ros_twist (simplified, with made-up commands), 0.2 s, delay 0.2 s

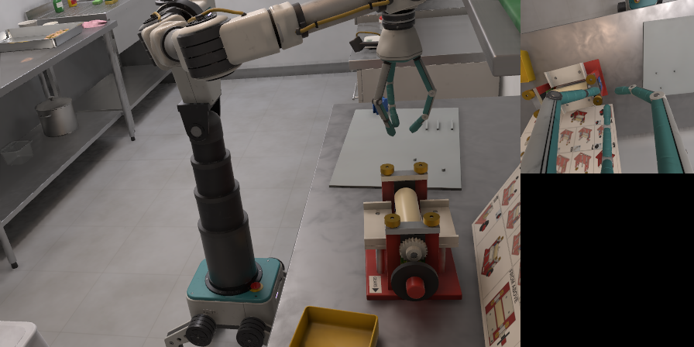R 568 -373 242, -1 0 -100, 64 77 0, 35, tips 0 -24 200, 21 12 199, -21 12 199. Base. Camera 590 -1459 727, -26 85 -46, 97 22 -13

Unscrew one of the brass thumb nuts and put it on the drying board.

twist: {linear: {x: 0.032, y: -0.025, z: -0.065}, angular: {x: 0.02, y: -0.01, z: -0.32}}
gripper: {position: 0.035}
thumb: {thumb_x: 0.000, thumb_y: 0.000, thumb_z: 0.000}
index: {index_x: 0.000, index_y: 0.000, index_z: 0.000}
middle: {middle_x: 0.000, middle_y: 0.000, middle_z: 0.000}
cmd_vel: {linear: {x: 0.000, y: 0.000}, angular: {z: 0.00}}
